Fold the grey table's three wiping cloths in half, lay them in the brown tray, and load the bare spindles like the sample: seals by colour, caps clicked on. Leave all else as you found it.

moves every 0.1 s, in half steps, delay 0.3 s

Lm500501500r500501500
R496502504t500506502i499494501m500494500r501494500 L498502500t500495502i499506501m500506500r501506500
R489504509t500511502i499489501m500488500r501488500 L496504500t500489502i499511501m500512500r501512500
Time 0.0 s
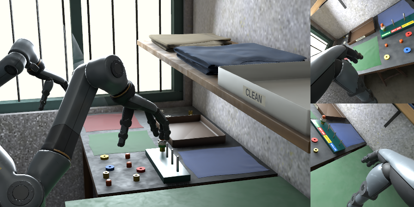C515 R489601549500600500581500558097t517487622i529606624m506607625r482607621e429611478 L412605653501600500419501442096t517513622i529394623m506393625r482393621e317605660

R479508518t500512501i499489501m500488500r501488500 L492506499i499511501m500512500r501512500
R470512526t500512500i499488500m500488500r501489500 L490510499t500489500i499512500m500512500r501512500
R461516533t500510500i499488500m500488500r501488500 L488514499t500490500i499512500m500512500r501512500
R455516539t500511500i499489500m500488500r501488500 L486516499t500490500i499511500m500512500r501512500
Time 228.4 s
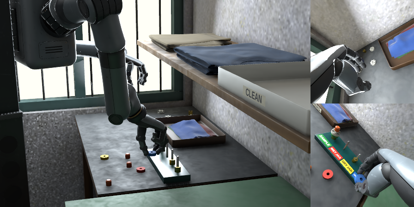C515 R498633608500600500586500550021t516527623i525563625m506564624r486543556e468512546 L477610762505600502411505455036t517479624i526428625m506427624r485427621e363564765

R541498493
R531498494
R520500496
R512500499
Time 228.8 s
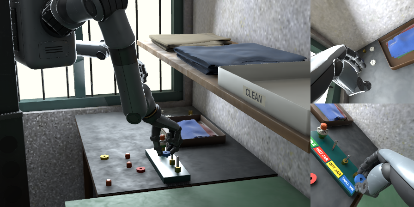C515 R509633606500600500586500550021t516527623i525563625m506564624r486543556e469512547 L477610762505600502411505455036t517479624i526428625m506427624r485427621e363564765

hold
hold
hold
R500500502
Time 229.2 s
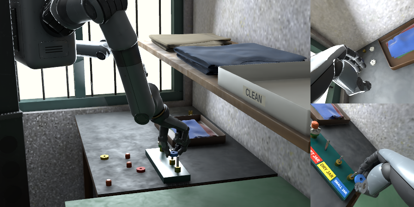C515 R513633605500600500586500550021t516527623i525563625m506564624r486543556e469513546 L477610762505600502411505455036t517479624i526428625m506427624r485427621e363564765

R502500506
R505498510
R507498513
R509500515
R511500517498502498500
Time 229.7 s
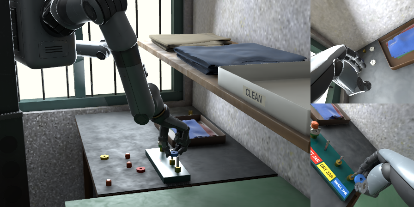C515 R513633606500600500586500550021t516527623i525563625m506564624r486543556e469514546 L477610762505600502411505455036t517479624i526428625m506427624r485427621e363564765

R509502515
R507504511500500500500
R504506506
R502506502t503515496i499490496m500494498
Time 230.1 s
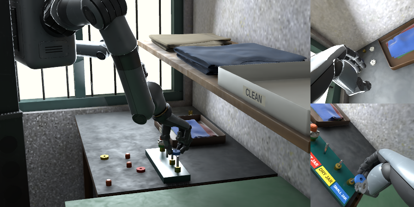C515 R515633609500600500587500550021t516527623i525563625m506564624r486543556e469517545 L477610762505600502411505455036t517479624i526428625m506427624r485427621e363564765

hold
hold
hold
hold
